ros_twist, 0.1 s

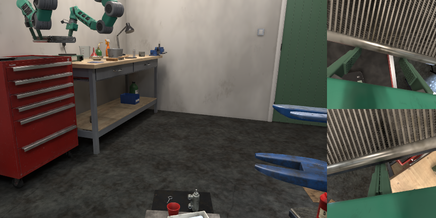R 352 -123 827, 1 31 -95, 100 -1 0, 0. L 350 129 841, 0 -29 -96, -100 0 0, 104. Base. Camera -1743 963 830, 66 -71 -26, -73 -68 1

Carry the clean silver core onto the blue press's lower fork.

right_twist: {linear: {x: 0.000, y: 0.000, z: 0.000}, angular: {x: 0.00, y: 0.00, z: 0.00}}
right_gripper: {position: 0.000}
left_twist: {linear: {x: 0.000, y: 0.000, z: 0.000}, angular: {x: 0.00, y: 0.00, z: 0.00}}
left_gripper: {position: 0.104}
cmd_vel: {linear: {x: -0.188, y: -0.018}, angular: {z: -0.55}}
